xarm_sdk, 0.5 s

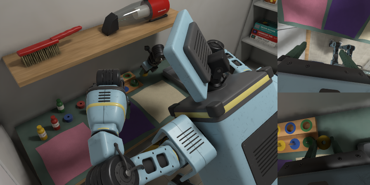R 672 -58 72, 50 5 -86, 9 -100 -1, 43. L 332 371 231, 0 0 -100, 0 -100 0, 110. Base. Camera -160 636 881, 59 -46 -67, -62 -78 -1
right.set_servo_cartesian([671.8, -58.1, 72.4, -179.6, -30.5, 4.9])
right.set_gripper_position(334)
left.set_servo_cartesian([332.5, 370.8, 230.7, 179.9, 0.0, -0.1])
left.set_gripper_position(850)
base.move(0.0, 0.0, 0.0)

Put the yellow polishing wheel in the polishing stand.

right.set_servo_cartesian([675.2, 43.7, 77.8, -180.0, -30.2, 21.2])
right.set_gripper_position(304)
left.set_servo_cartesian([332.6, 371.1, 230.5, 179.9, 0.0, -0.1])
